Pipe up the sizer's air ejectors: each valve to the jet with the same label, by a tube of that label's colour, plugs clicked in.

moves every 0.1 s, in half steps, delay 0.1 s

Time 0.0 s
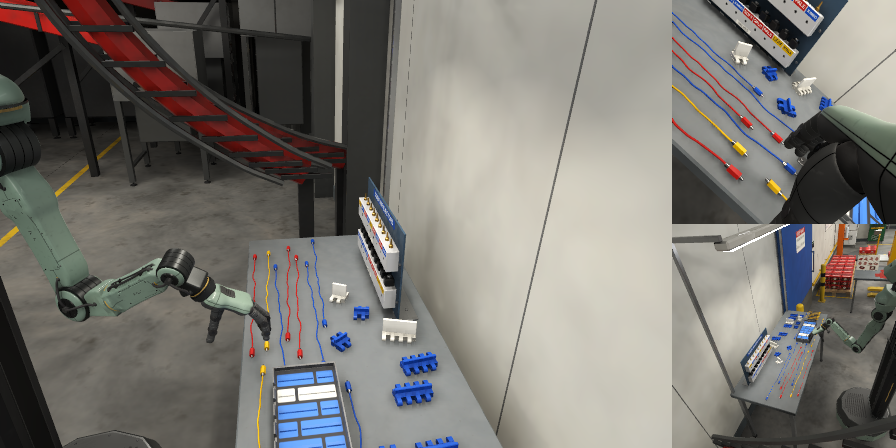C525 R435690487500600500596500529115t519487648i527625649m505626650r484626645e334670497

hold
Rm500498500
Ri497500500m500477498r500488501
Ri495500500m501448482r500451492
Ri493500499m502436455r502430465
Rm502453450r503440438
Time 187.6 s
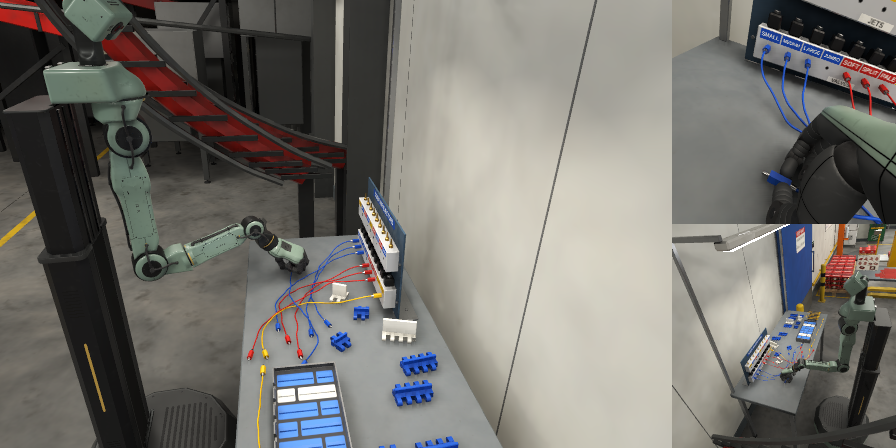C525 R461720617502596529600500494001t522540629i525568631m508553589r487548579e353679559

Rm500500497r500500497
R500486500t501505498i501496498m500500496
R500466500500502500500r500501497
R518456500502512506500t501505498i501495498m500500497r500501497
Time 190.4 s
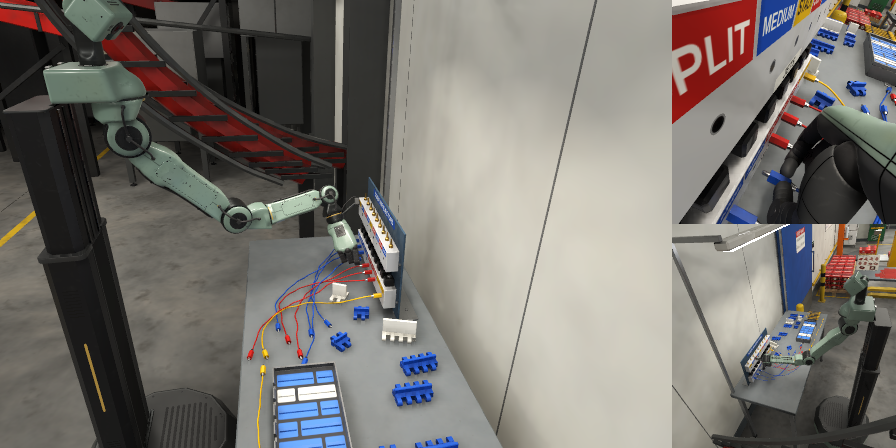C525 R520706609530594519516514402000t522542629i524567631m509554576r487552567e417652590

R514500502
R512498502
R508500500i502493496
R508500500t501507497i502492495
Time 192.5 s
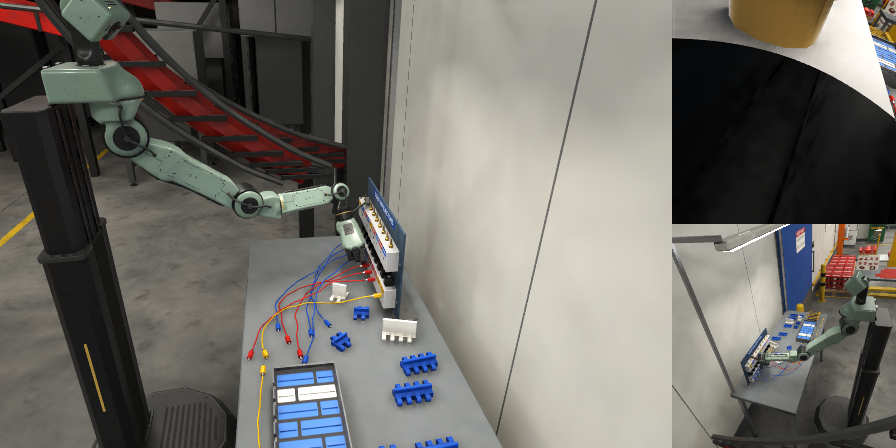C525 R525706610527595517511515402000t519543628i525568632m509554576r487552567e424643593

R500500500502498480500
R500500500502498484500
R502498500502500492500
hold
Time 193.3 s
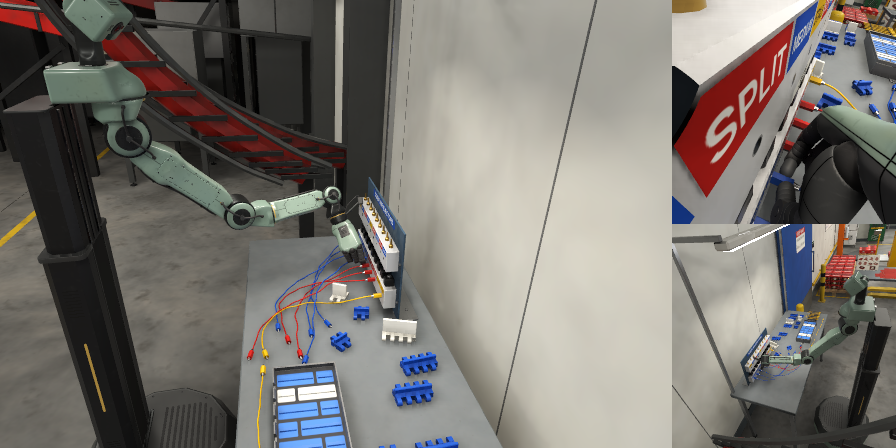C525 R525706610537591518513514402000t520543629i524567633m509554576r487552567e419650591

R496500500502500498500
R486498498t500499500i500501500
R474494496t500498500i500501500
R464478492t500496500i500504500
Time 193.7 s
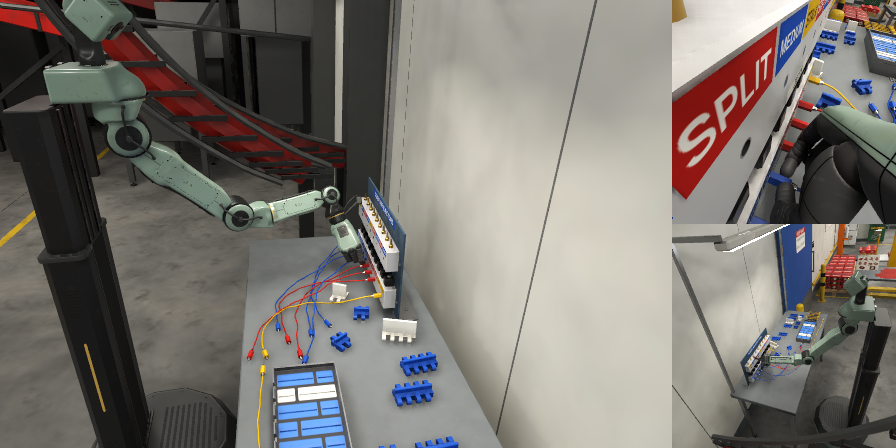C525 R524706610538591519513515402000t520542629i524569633m509554576r487552567e417652591

R462462481500496504500t501493500i499509499m500499505r500498504
R473474450500486520500t502490501i499510498m500499507r500499506
R487494414500476536500t502493501m500500507r500499506
R493502392503468542500t502498500m499500507r500499507
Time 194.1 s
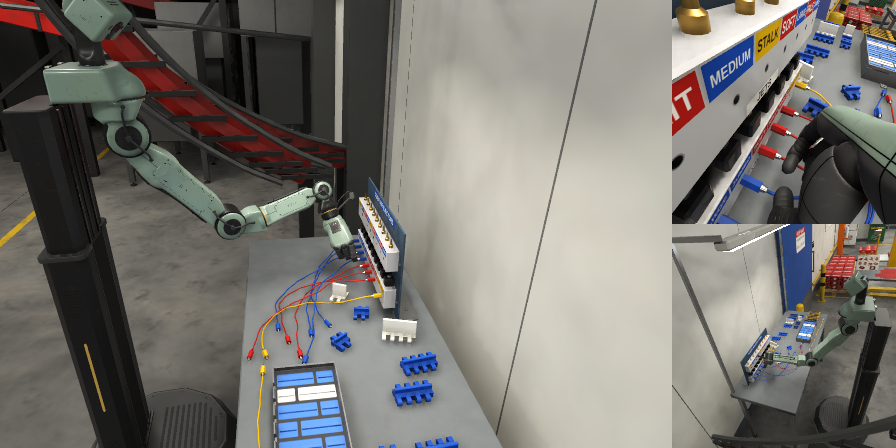C525 R516700605532593520517516403011t521535629i524577632m509553580r487550571e412657586

R492504386507464542500m499500506r500499506
R484498388509460540500m500499505r500499505
R477490392514456534500i500499500
R473488394516452530500m500500502
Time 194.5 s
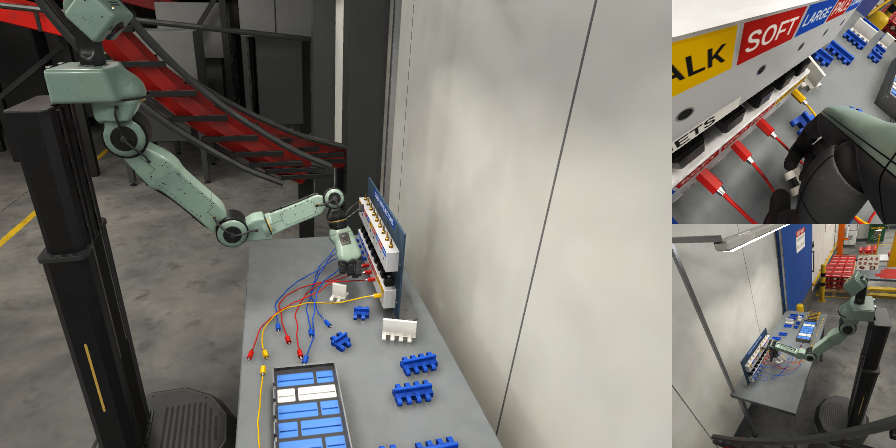C525 R511700578491595530539531413014t522533629i523580631m508552588r487549579e418656569

R468488390518448526500
R464488387522446522500
R460488387524446516500
R454488387524444510500
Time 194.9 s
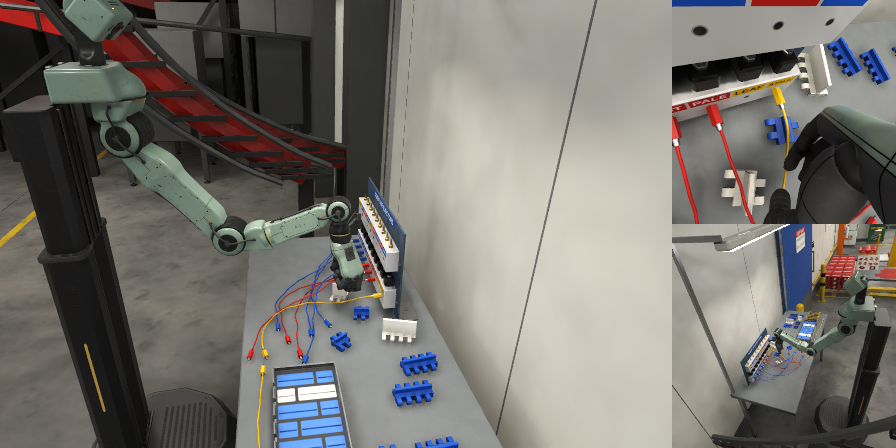C525 R503698557465587534559549436014t522533629i523579631m508553590r487549579e420656557

R450490389524444504500
R450494391524444498500
R445500393524444494500
R443504393524446488500
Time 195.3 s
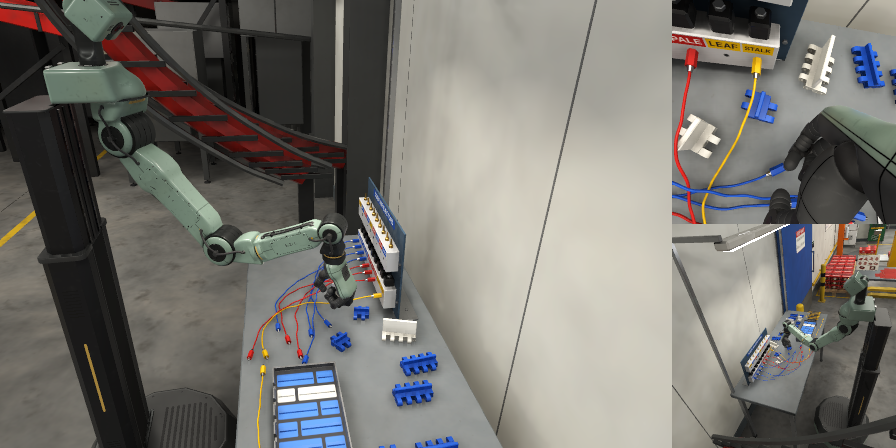C525 R492695533448580531576560475014t522533629i523579631m508553590r487549579e417655541

R441506395522448482500
R439508397520448478500
R437514399520450474500
R435516401518452468500
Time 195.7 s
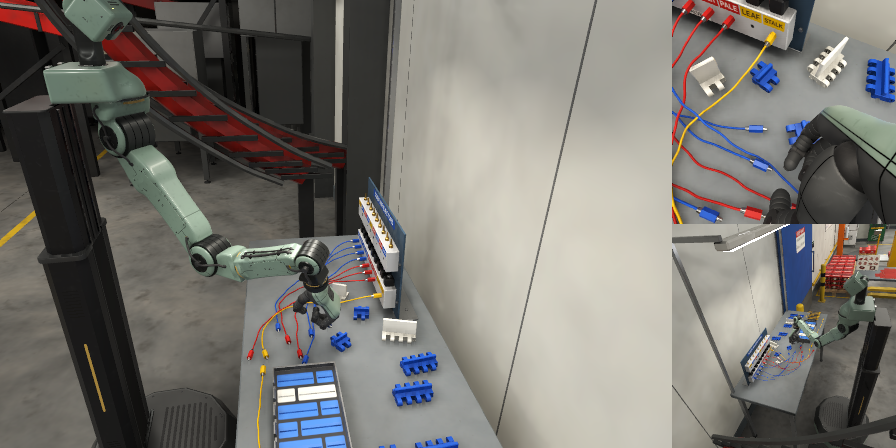C525 R479697509447582523585549518014t522533629i523579631m508553590r487549579e411656527

R433516403517452462500
R435514409513456458500
R439512417509462458500
R447512429505468462500
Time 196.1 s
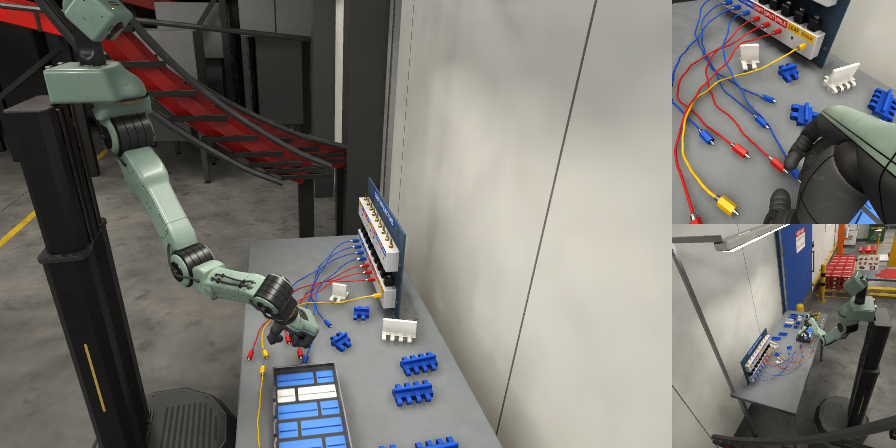C525 R464701485469593517581517556014t522533629i523579631m508553590r487549579e398657513

R463508449502476470500
R476504468500486480500
R490502486500494492500
hold
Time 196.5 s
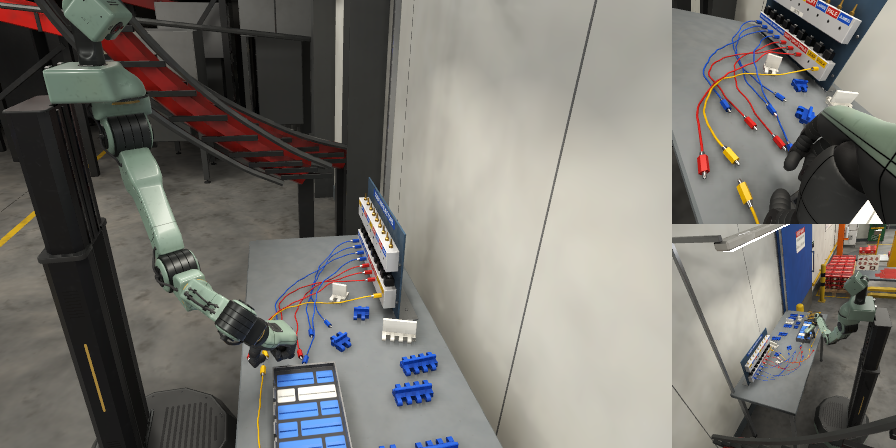C525 R457702476486598516574500568014t522533629i523579631m508553590r487549579e393657509

hold
hold
R488500514500502500500t500499500i500502500
R478506528500506500500
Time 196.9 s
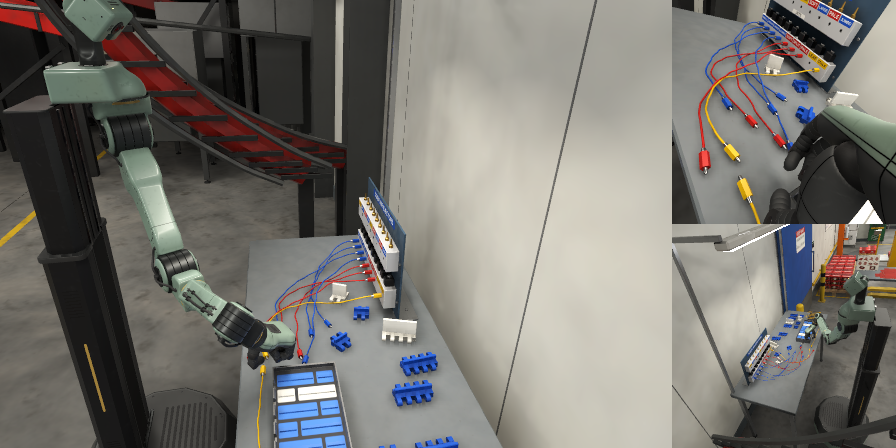C525 R457703475486598516573500568014t522533629i523579631m508553590r487549579e393657509

R476524530500506500500
R484538522500504500500
R492552510
R498558502
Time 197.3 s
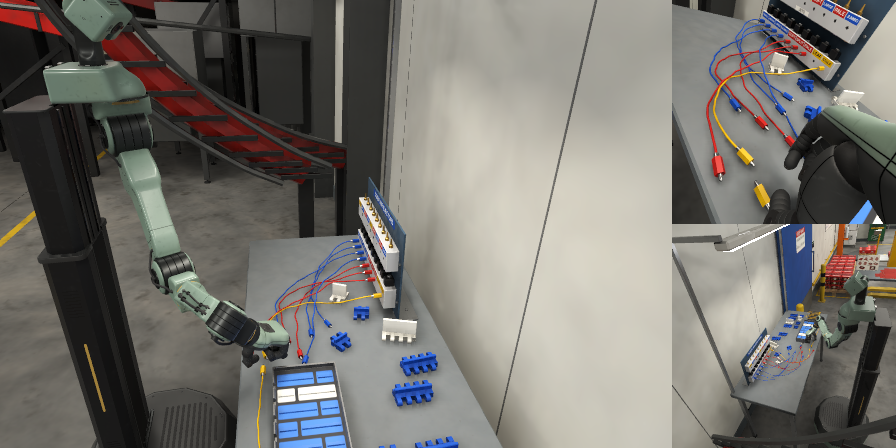C525 R452709481487598516576500565016t522532629i523581631m508553590r487549579e388663516

R498550500
R496542500498502502500
R494548502r500500504
R494552500r500500505
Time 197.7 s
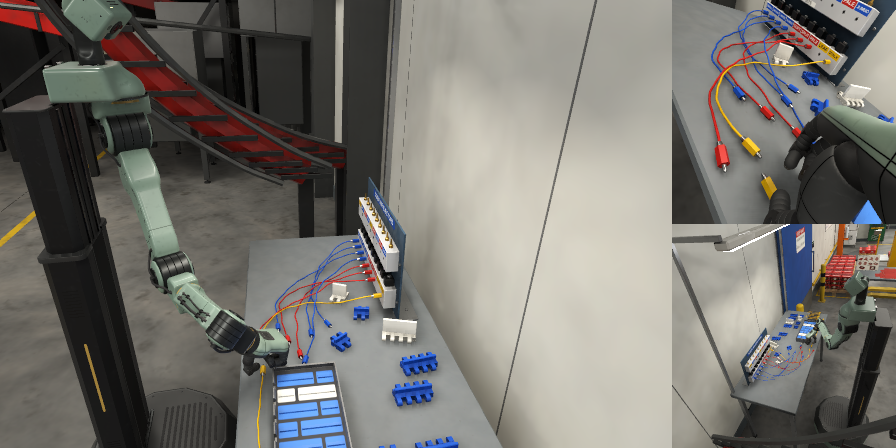C525 R453714482489599513575499566016t522532629i523581631m508553590r487549574e387664517

hold
R494540492r499498510
Rr499499507
R502498494r499499507
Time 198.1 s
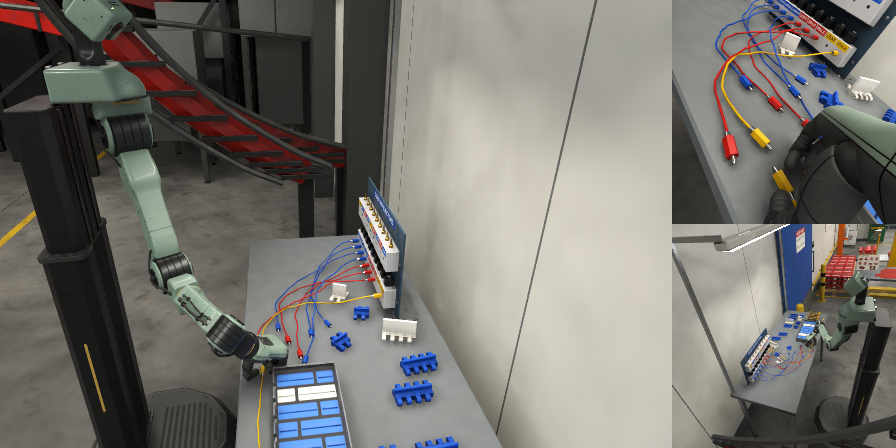C525 R451721482488598513575501566016t522532629i523581631m508553590r487549578e386665519

Rt500502500i500498500r500499504
R502500498t500505500i500495500r500500499
R500502500504500502500i500495500
Ri501495500
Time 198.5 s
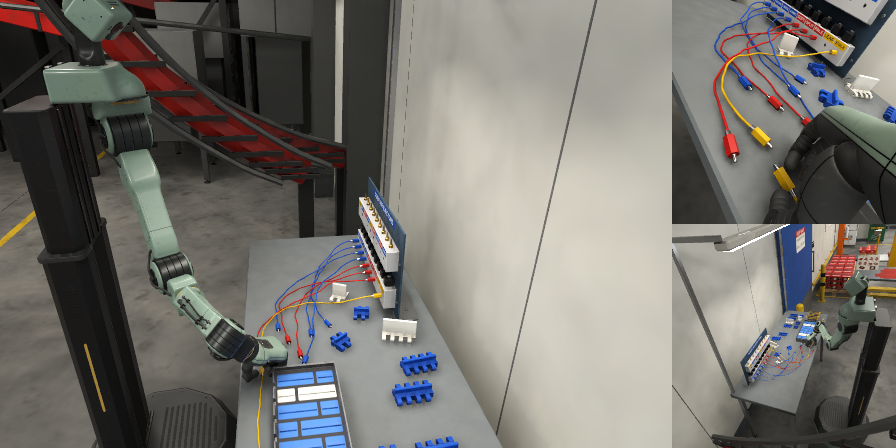C525 R451721482487598514576500565013t522534629i523579631m508553590r486548582e386665518

Ri501494500
Rt500501500
R500496500t500502500i501494500
R498484504t500503500i501494500
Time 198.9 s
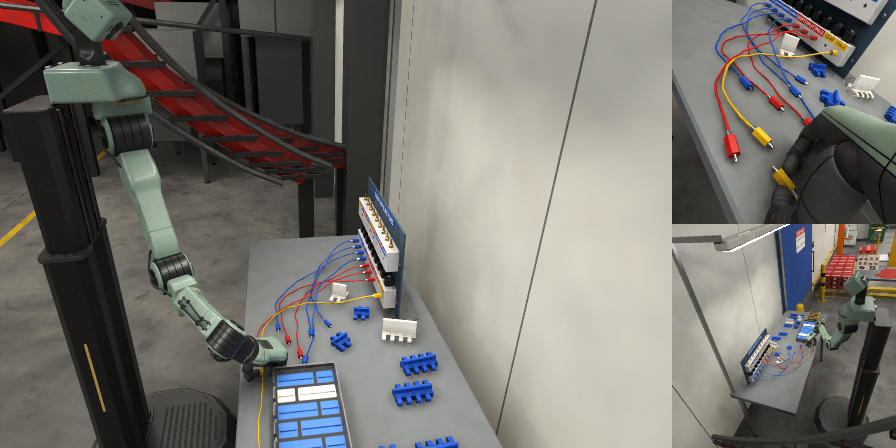C525 R451721483487598515576500565006t522537629i524572631m508553590r486548580e386665518

R494470510t500504500i500494500
R494464514t500504499i500494499
R494468514t500501498i500498498
R496480508t500505496i501495496m500500497r500500497
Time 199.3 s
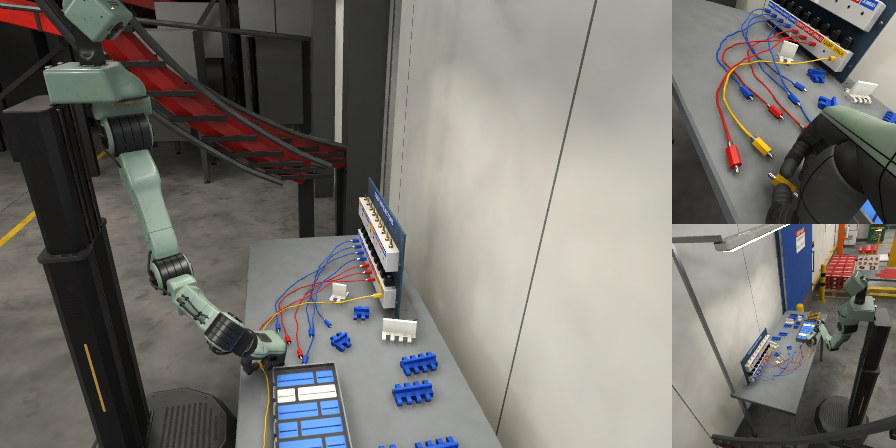C525 R450716484487598515576500565001t522539630i525567632m508553590r486548580e385666520

Rt501509495i502492494m500499496r500500496
Rt501511495i502491495
Rt502511495i502490495m500500496r500500496
R500500500m500500496
